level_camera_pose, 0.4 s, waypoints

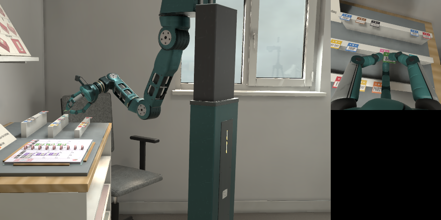R -443 231 1874, -78 63 -8, 12 26 96, 16, tips 0 -17 151, 14 8 151, -14 8 152. Base. Camera 1205, 0 12 99, 100 -2 0
R389558719422563492512526596016t500500500i500500500m500500500 B500500500

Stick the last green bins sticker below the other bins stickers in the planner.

R396560695427568491511525596017t500500501i501501501m500501500
